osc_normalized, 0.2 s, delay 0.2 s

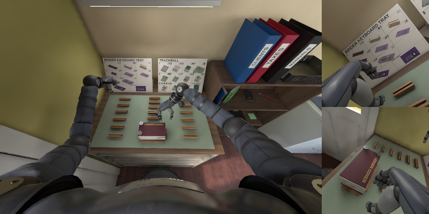R 473 -32 101, -30 -9 -95, -2 100 -9, 48, tips 15 15 124, 21 78 125, 4 79 125, -12 79 121, -27 81 109. L 681 339 169, 17 0 -99, -99 1 -17, 48, tips 15 -15 124, 24 -78 126, 6 -78 126, -10 -40 66, -21 -39 59. Base. Head 0 54. Camera 124 0 716, 58 0 -81, 0 -100 0

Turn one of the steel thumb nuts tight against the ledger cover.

[-0.060, 0.254, 0.030, 0.042, -0.120, 0.046, 0.00, 0.000, 0.000, 0.000, 0.000, 0.000, 0.000, 0.000, 0.000, 0.000, 0.000, 0.000, 0.000, 0.000, 0.000, 0.000, 0.000, 0.000, 0.000, 0.000, 0.000, 0.000, -0.02, 0.000, 0.000, 0.000, 0.000, 0.000, 0.000, 0.000, 0.000, 0.000, 0.000, 0.000, 0.000, 0.000, 0.000, 0.000, 0.000, 0.000, 0.000, 0.000, 0.000]
